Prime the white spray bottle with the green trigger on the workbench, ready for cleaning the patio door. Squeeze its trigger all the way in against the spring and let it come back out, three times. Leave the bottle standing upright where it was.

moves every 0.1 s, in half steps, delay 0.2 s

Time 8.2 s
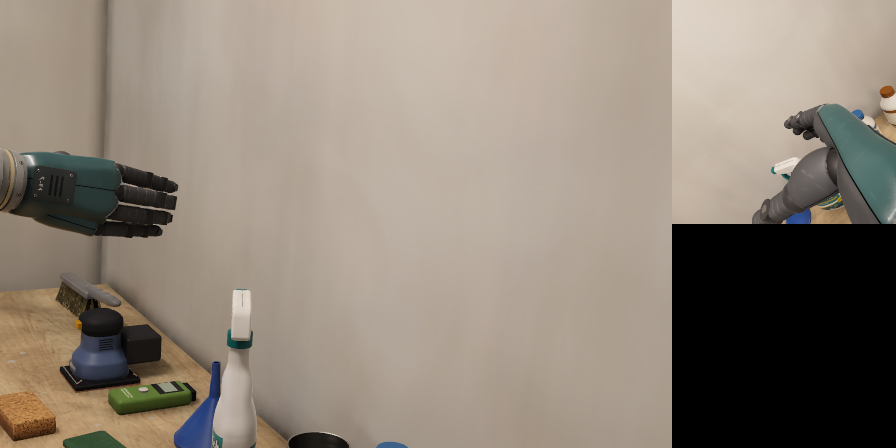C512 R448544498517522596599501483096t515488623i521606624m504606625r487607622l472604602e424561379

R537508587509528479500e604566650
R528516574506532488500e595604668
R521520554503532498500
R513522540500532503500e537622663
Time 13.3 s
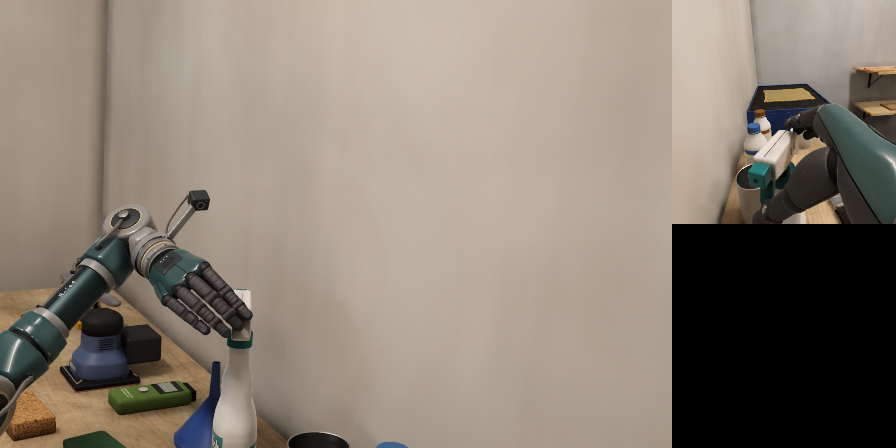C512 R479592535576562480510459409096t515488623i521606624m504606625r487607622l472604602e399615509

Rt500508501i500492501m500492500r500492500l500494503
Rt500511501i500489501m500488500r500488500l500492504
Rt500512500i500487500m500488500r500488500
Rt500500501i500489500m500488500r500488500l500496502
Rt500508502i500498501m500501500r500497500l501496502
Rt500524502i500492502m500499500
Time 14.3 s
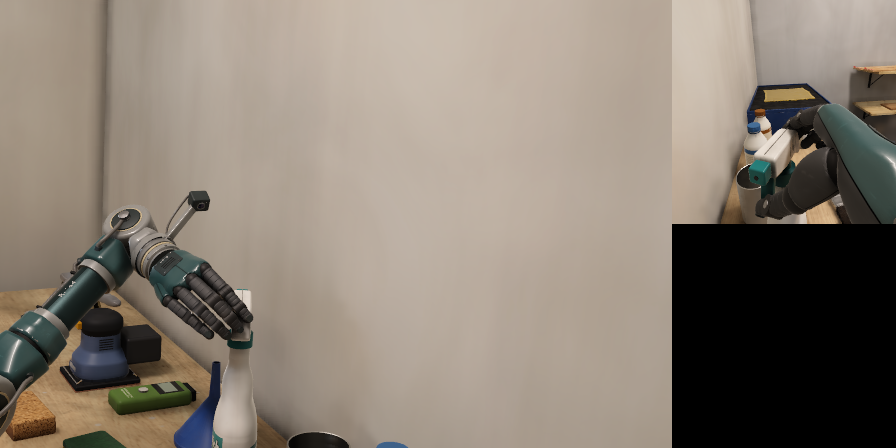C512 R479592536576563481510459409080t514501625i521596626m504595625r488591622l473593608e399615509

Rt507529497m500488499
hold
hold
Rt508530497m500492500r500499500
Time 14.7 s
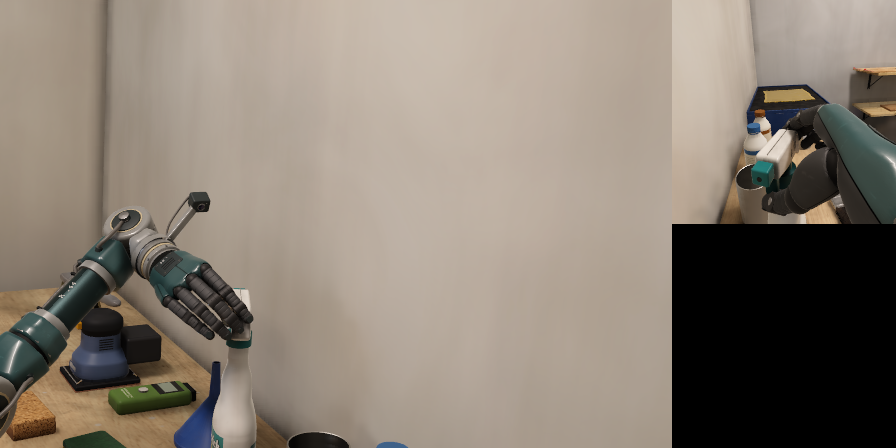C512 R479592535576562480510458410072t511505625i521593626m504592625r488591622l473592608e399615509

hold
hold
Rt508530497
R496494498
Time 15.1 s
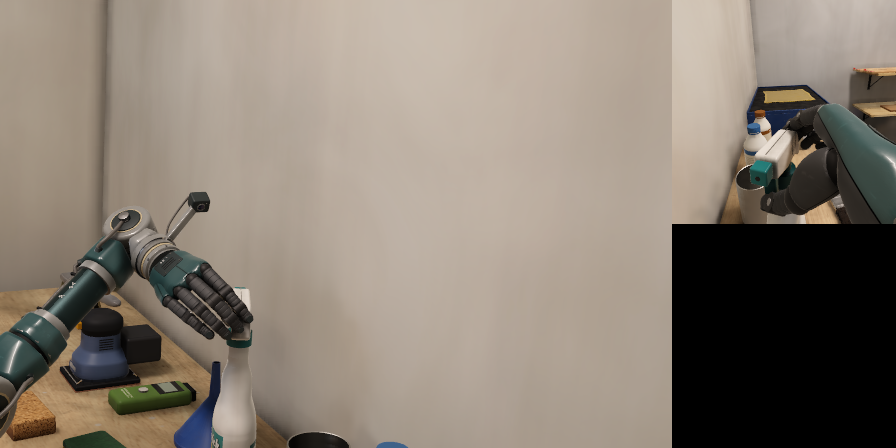C512 R479592535576562480510458410072t513505625i521593626m504591625r488590622l473592608e399615509

hold
hold
Rt504516500i499490501m500496500
Rt499500500i501500500m500501500
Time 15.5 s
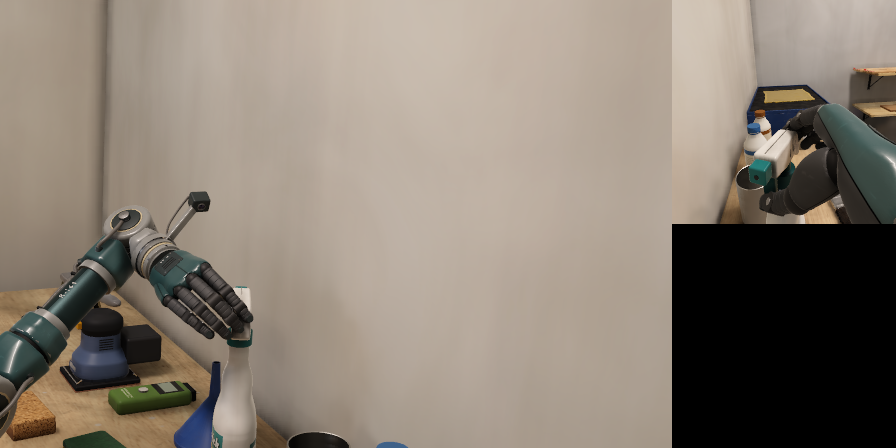C512 R479592535576562480510458410072t514505625i521593626m504591625r488590622l473592608e399615509

Rt500499500i500501500r500501500l500501500
Rt498502501i500501500m500501500r500502500l500502500
Rt498505501i500501500m500501500r500503500l500503499
Rt499505501i500501500m500501500r500504500
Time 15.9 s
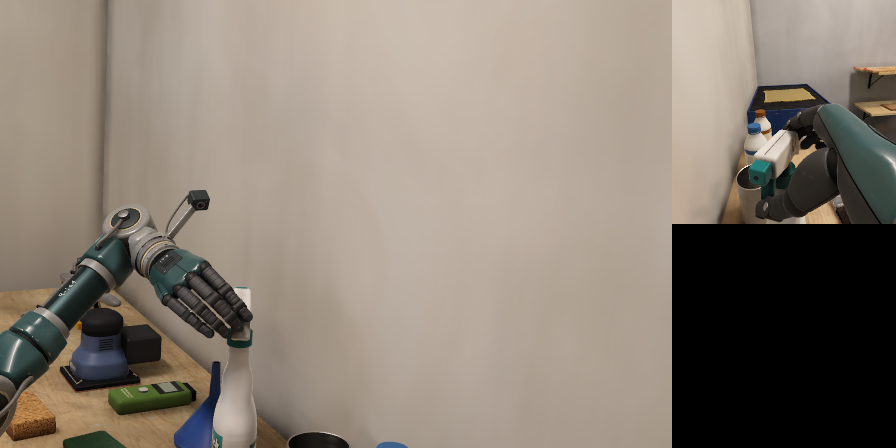C512 R479591536576562481510459409084t515496624i521595625m504594625r488590622l473592608e399615509

Rt500497500i500507500m501510500r500512500l500508496
Rt500494499i500508499m501512499r500512500l499510495
Rt500492498m500509499r500508500l500507497
Rt500495498i500501500m500502500r500503500l499505497
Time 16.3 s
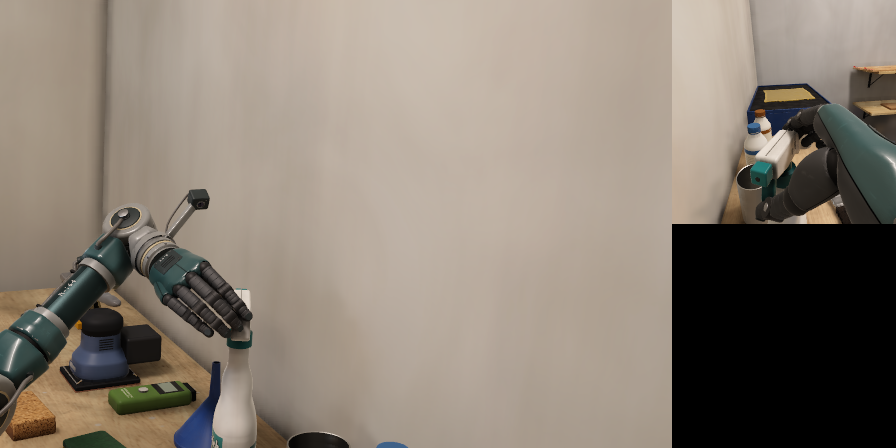C512 R479591536576562481510459409088t514495625i521599625m504597626r487596622l473595607e399615509

Rt501499500
hold
Rt500511502i500495501m500494500r500495500l500498501
Rt500516501i500489501m500489500r500489500l500493504
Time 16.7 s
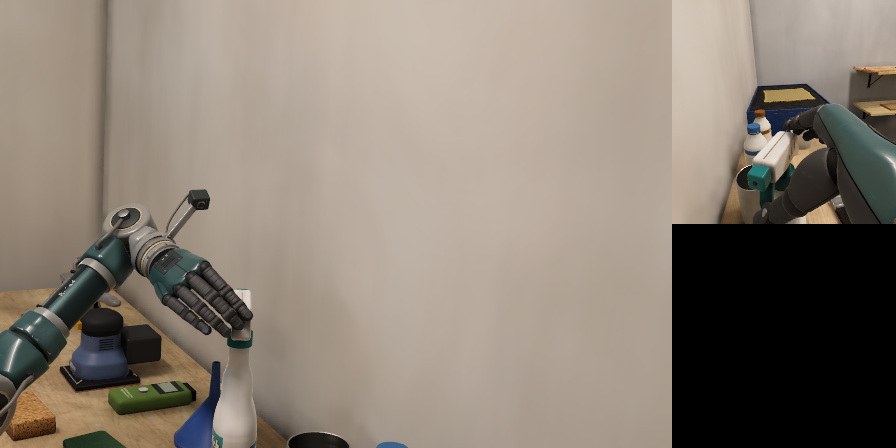C512 R479591535576562480510459409096t515488623i521604625m504605625r487605622l472602603e399615509

Ri500487501m500488500r500489500
Rt500497500i500493500m500488500r500489500
Rt500507501i500499500m499500500r500497500l500496502
Rt501524501i500494501m500499500
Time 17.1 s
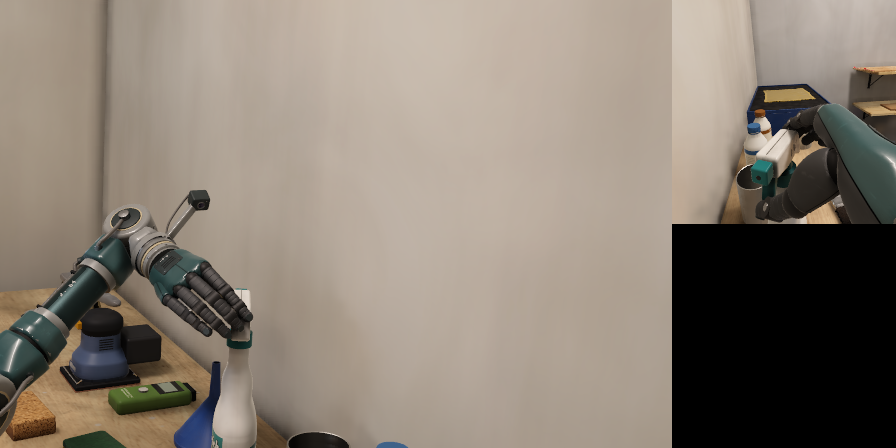C512 R479591536576562480510459409084t515497624i521597626m504596625r487595622l472598606e399615509

Rt501541499i500488502m500498500
Rt501540498i500482502m501492500
Rt502535497i500478501m500489499r500499500l500499500
Rt505530497i499477501m500487499
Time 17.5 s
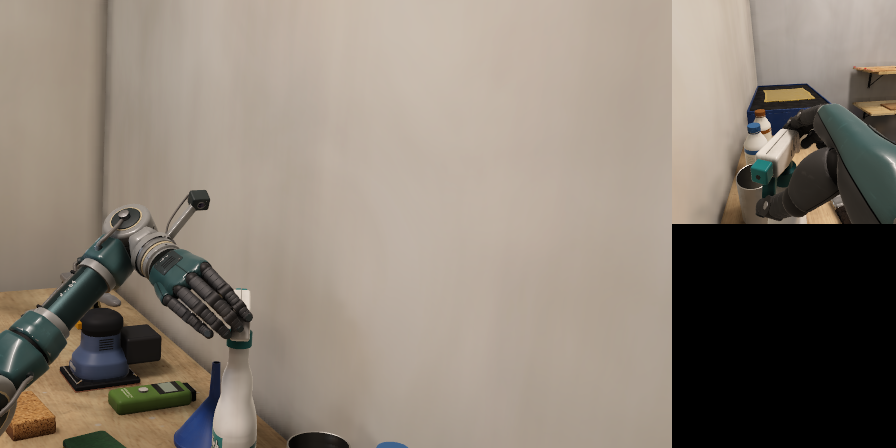C512 R479591536576563480510459409081t515501625i521597625m504596625r487592622l472594608e399615509

Rt507528497
Rt508528497
hold
Rt508530497m499491500
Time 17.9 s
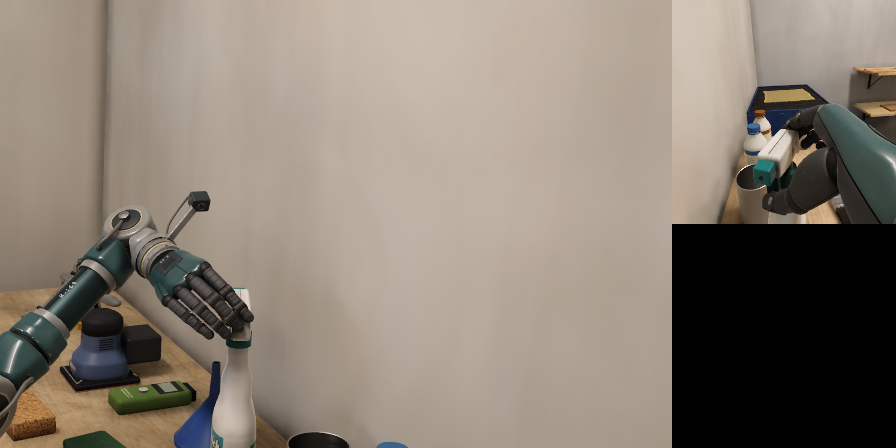C512 R479592535576562480510459410072t511506625i521594626m504593625r487591622l472593608e399615509

hold
Rt504515500i499490501m500496500
Rt499500500i501500500m501500500
Rt499499500i500501500m501501500r500501500l500501500
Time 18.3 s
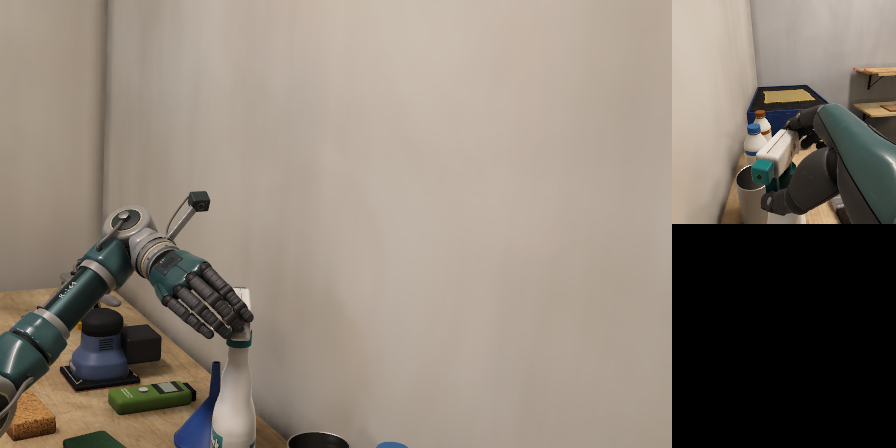C512 R479591535576562480510458410072t512506625i521594626m504593625r487591622l472593608e399615509

Rt498502500i500501500m500501499r500502500l500502500
Rt498505501i500501501m500501500r500503500l500503499
Rt498504501i500501501m500501500r500504500
Rt499497500i500504500m500509500r500511500l500508496
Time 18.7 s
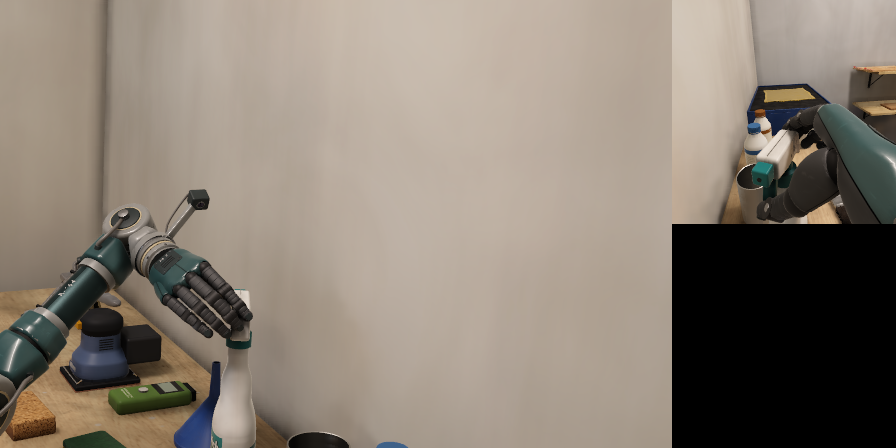C512 R479591536576562481510459409085t514497624i521597626m504596625r487592622l472594607e399615509

Rt500494499i500507498m500510500r500510500l500508496
R498500497t501492499i500507498m500507500l500507496
Rt502494499i500503499m500501500
Rt502498500i500499500
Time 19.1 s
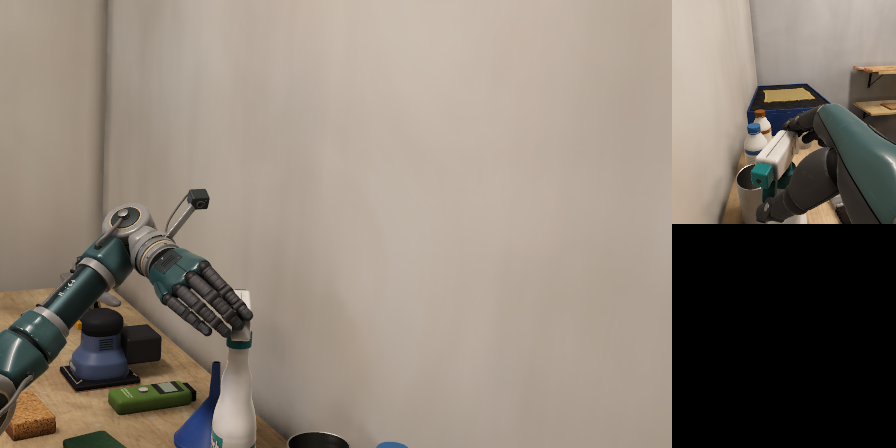C512 R479591536576562481510459409094t513494624i521602625m504604625r487602622l472600605e399615509

Rl500502499
hold
Ri500503499
Rt500505501m500495500r500496500l500494503
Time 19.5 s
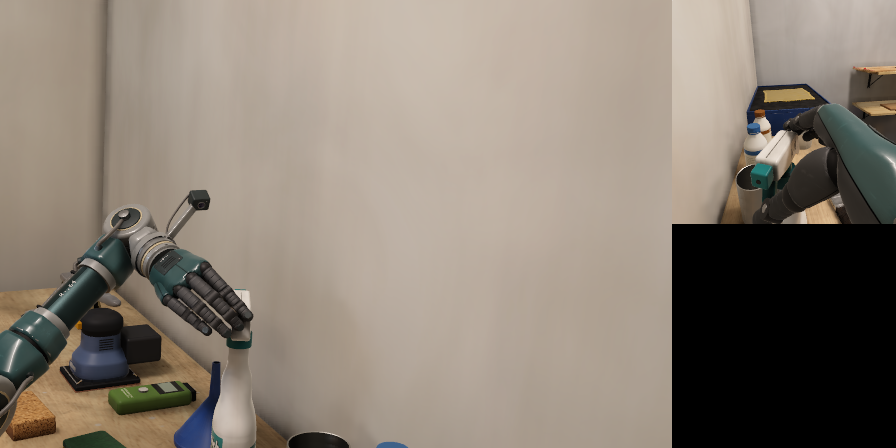C512 R479591535576562480510459409096t515489623i521601626m504605625r487604622l472601604e399615509

Rt500511501m500489500r500490500l500491505
Rt500513500m500488500r500489500
Rt499504500m500488500r500489500l500491503
Rt500504501i500498501m500499500r500500499l500502499
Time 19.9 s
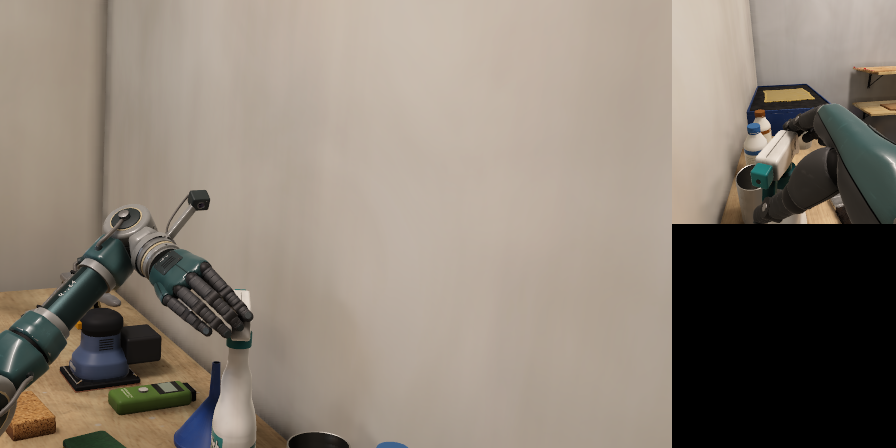C512 R479591535576562480510459409091t516494625i521602626m504600625r487600622l472598606e399615509

Rt500518502i500491502m500497500
Rt501535500i500485503m500495500r500504500
Rt501537499i500485503m500491500
Rt501536497i499484502m500488499r500499500l499501499
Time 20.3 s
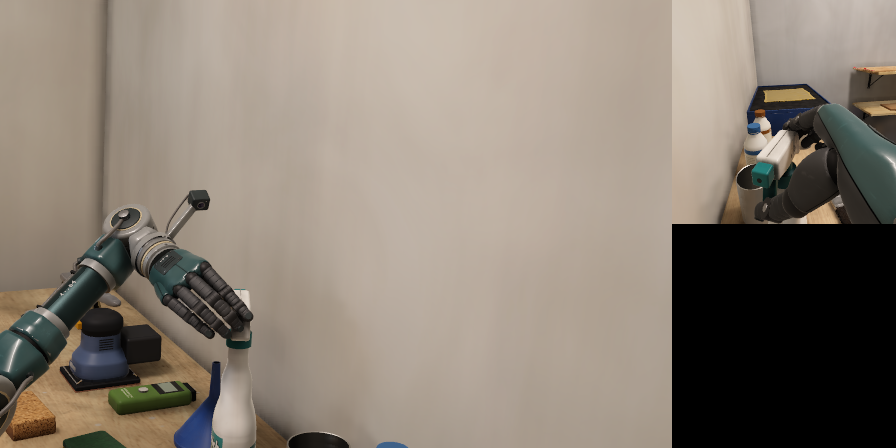C512 R479591536576562480510459409085t516497625i521599626m504595625r487594621l473592608e399615509

Rt503531497i499482502m500487499r500498500
Rt505530497m500487499
hold
Rt507529498
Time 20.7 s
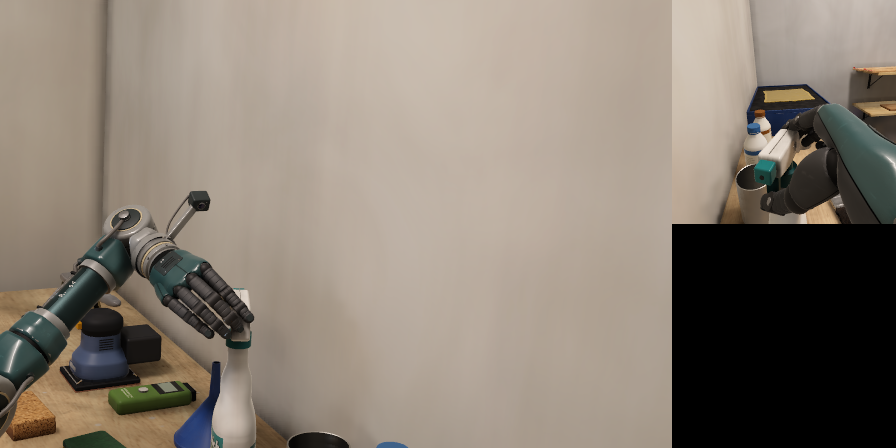C512 R479591535576562480510459410074t512506625i521596627m504595625r487594621l473592608e399615509

hold
hold
Rt503515500i499493501m500494500l500502499
Rt499500500i500499500m500501500l500501500
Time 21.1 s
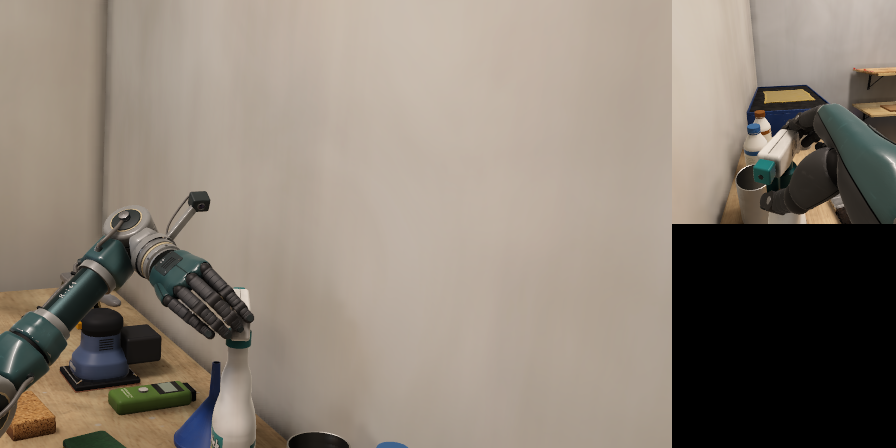C512 R479591535576562480510458410074t513506626i521595627m504594625r487593622l473591608e399615509

Ri500501500r500501500
Rt497502500i500501500m500501500r500502500l500503499
Rt497504501i500501500m500501500r500503500l500503499
Ri500501500m500501500r500504500l500503499
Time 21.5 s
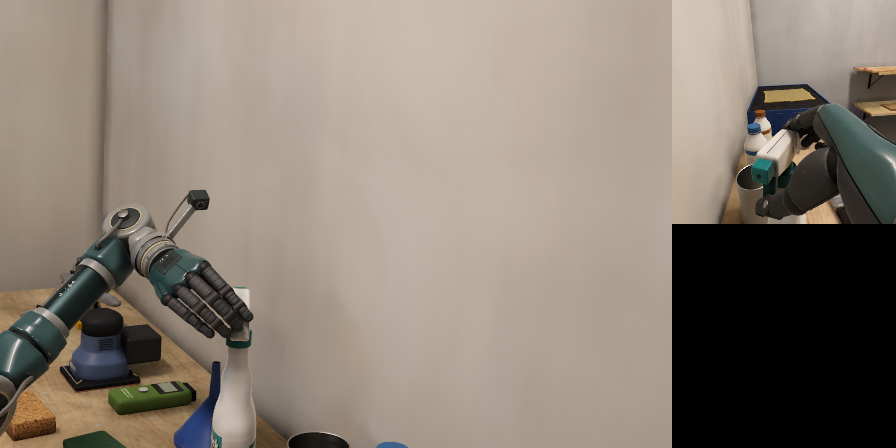C512 R479591536576562481510459409084t516498625i521598626m503596625r487593622l473592608e399615509

Rt499496500i500503499m501509500r500508500l499508496
Rt500493499i500505499m501510500r500508500l499508496
Rt501492498i500506498m501507500r500506500l499507496
Rm500501500l499506497
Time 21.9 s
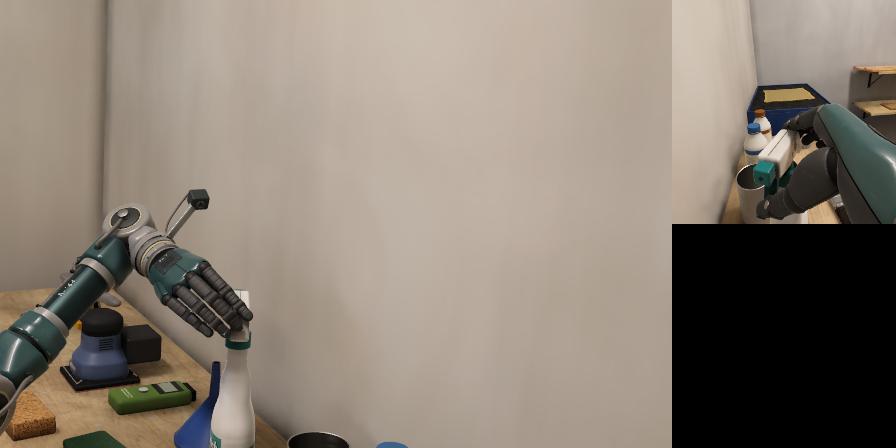C512 R479591536576562481510459409088t514497625i521601626m503599625r487599622l473596607e399615509

R494496499t501496499i500502499m499500500r500503500l499506497
R490494500m499500500
R482486503
R472478505
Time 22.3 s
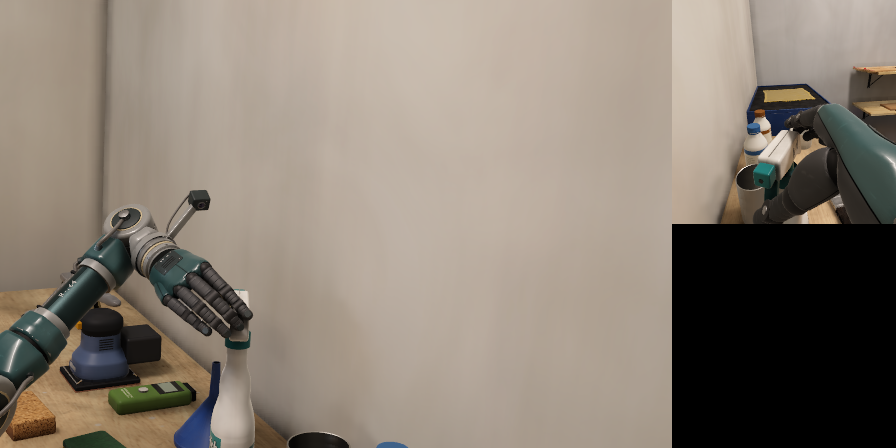C512 R479591535576562480510459409096t515489623i521606624m504606625r487605622l472602603e399615509

R455464510m501500500
R440452513
R432444514
R428442517
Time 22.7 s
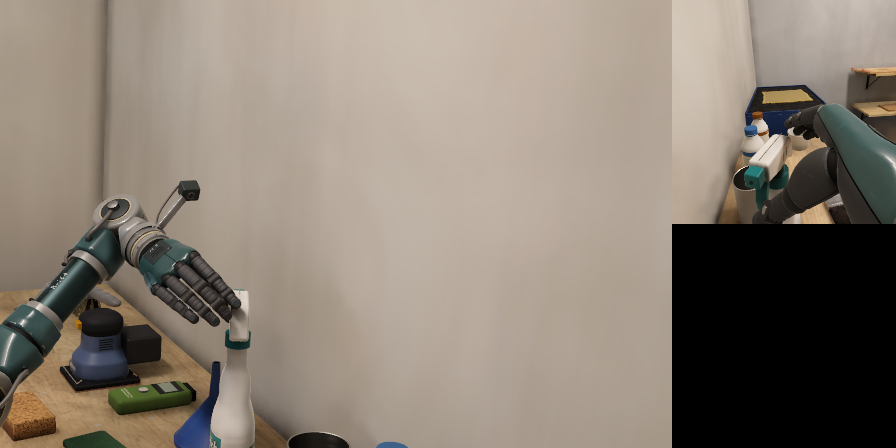C512 R474587537576563480510459409096t515488623i521606624m504606625r487607622l471605602e397614511

R436446514
R448458510e471472518
R467474506e475480513
R482488503
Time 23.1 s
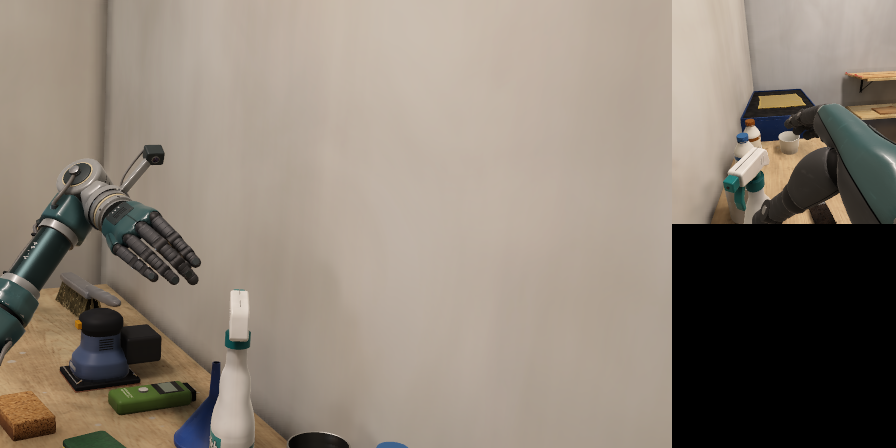C512 R460576540576562481510459409096t515488623i521606624m504606625r487607622l471605602e392608515

R494496499
hold
hold
hold
